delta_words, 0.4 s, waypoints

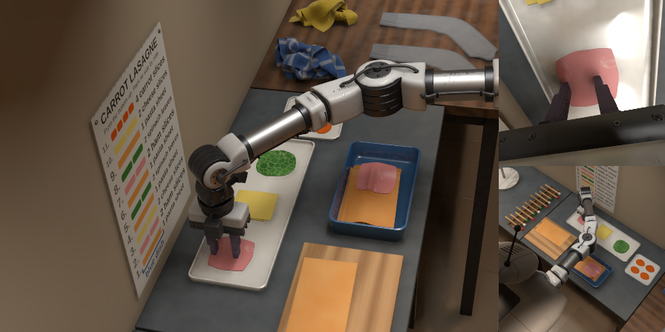R -150 1162 1123, 2 100 2, 95 -1 -30, 36. Base. Camera 1980, -6 64 76, 100 9 0

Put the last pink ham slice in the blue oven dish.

R down 5 tipaway 0 close 10 B500500500
